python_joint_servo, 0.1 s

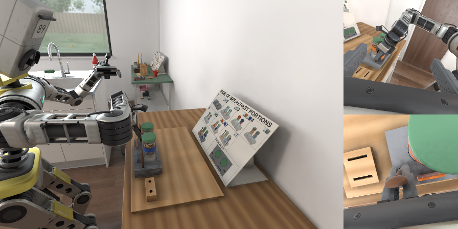R joints 93 36 -96 113 -110 87 97, 456 -129 81, 34 -12 -93, -32 -95 0, 7. L joints 41 40 -3 98 -50 89 -40, 409 183 312, -8 -99 -7, -99 7 8, 110. Torso joints 396. Base. Camera 226 -802 544, 47 77 -44, 86 -51 2
right.servo_j([1.623, 0.624, -1.679, 1.977, -1.927, 1.527, 1.698])
right.gripper.move(0.007)
left.servo_j([0.715, 0.706, -0.046, 1.718, -0.865, 1.546, -0.698])
left.gripper.move(0.110)
torso.move(0.396)
base.move(0.000, 0.000, 0.000)

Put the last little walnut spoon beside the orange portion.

right.servo_j([1.612, 0.623, -1.686, 1.975, -1.942, 1.518, 1.702])
right.gripper.move(0.000)
